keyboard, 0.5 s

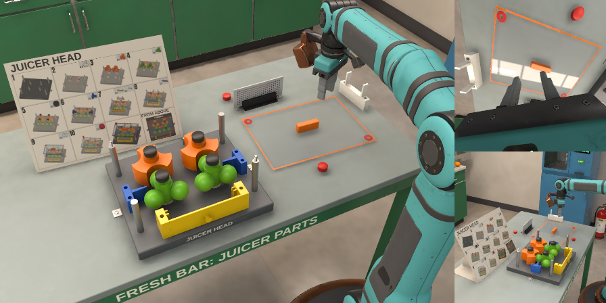R 270 744 1045, -1 100 0, -63 -1 -78, 40. Base. Camera 884, -1 68 73, 100 1 0

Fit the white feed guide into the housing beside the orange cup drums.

> d85 f19 w95 e15
